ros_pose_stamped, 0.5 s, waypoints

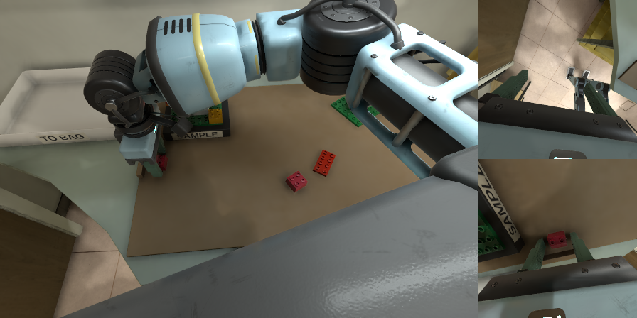R 501 55 27, 0 1 -100, -95 30 0, 50. L 332 374 137, 0 0 -100, 0 -100 0, 110. Base. Head -20 58. Camera 193 -24 453, 50 -18 -85, -34 -94 0
right_pose: {position: {x: 0.5006, y: 0.0548, z: 0.0270}, orientation: {x: -0.591, y: 0.806, z: 0.005, w: 0.004}}
right_gripper: {position: 0.0504}
left_pose: {position: {x: 0.3323, y: 0.3739, z: 0.1366}, orientation: {x: 1.000, y: 0.001, z: -0.001, w: 0.000}}
left_gripper: {position: 0.1100}
base: {forward: 0.0000, left: 0.0000, turn_left: 0.000}
head: {pan: -0.349, tilt: 1.013}

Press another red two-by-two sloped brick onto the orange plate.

right_pose: {position: {x: 0.5007, y: 0.0548, z: 0.0289}, orientation: {x: -0.591, y: 0.806, z: 0.004, w: 0.004}}
right_gripper: {position: 0.0002}
left_pose: {position: {x: 0.3324, y: 0.3737, z: 0.1366}, orientation: {x: 1.000, y: 0.001, z: -0.001, w: 0.000}}
